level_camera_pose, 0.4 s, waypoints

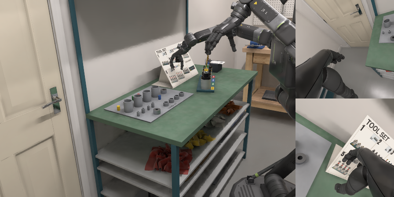R 180 505 1849, 1 100 0, -72 1 69, 62, tips 15 9 124, 24 85 125, 7 85 125, -10 40 66, -22 39 60. L 295 246 1135, 0 100 0, 99 0 14, 96, tips 15 12 123, 21 -106 124, 4 -106 125, -13 -107 122, -28 -104 102. Base. Camera 668, -2 37 93, 100 5 0
R545626712501600500428501569062t500500500i500500500m500500500r500500500l500500500 L574562534500600500599500514096t500500500i500500500m500500500r500500500l500500500 B500500500

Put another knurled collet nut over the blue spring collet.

R521638694500600501410500544062r500500499
